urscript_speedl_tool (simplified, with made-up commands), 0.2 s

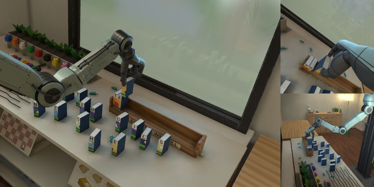R 25 620 1136, -3 100 0, 58 1 82, 34, tips 20 20 149, 19 92 150, 8 54 76, -14 52 68. Base. Camera 1591, 6 52 85, 99 -12 0

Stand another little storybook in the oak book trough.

speedl(in_tool([-0.009, 0.048, 0.009, 0.00, 0.00, 0.00]), a=5)
rq_move(215)
set_thumb([-0.001, 0.015, 0.000])
set_index([0.002, -0.011, -0.001])
set_middle([0.000, 0.000, 0.000])
set_ring([0.000, 0.000, 0.000])
set_base([0.000, 0.000, 0.00])
